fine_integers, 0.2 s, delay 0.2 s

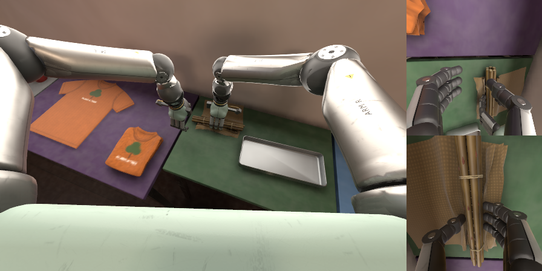R 595 -56 25, 0 1 -100, -98 20 0, 30, tips 0 -25 145, 23 23 147, 0 23 147, -23 23 147. L 557 99 90, 23 -9 -97, 90 -35 25, 46, tips 0 33 145, 23 -31 146, 0 -31 147, -23 -31 147. Base. Camera 125 3 658, 52 1 -85, 3 -100 0
59529,-5553,2527,-19835,24268,36,3041,0,-2491,14512,2303,2346,14654,0,2320,14678,-2303,2303,14650,55720,9877,9014,24143,16551,2120,4566,0,3251,14476,2303,-3058,14630,0,-3086,14663,-2303,-3127,14670,0,0,0

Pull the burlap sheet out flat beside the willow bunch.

59676,-5622,3119,-19685,24396,42,1541,0,-420,13751,2303,1235,14378,0,1204,14400,-2303,1197,14373,55621,9746,8927,24089,16520,2130,4396,0,3180,14528,2303,-2919,14630,0,-2891,14664,-2303,-2932,14667,1,-2,-3
